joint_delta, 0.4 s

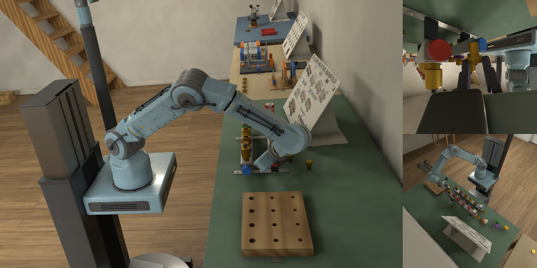R joints 31 51 24 81 -23 105 -9, 552 -71 931, -45 56 -70, -65 -74 -18, 20. Torso joints 489. Base. Camera 536 -1172 1591, -15 89 -44, 99 11 -11

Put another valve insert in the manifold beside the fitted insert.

R495351593656436252353480 T499 B500500500
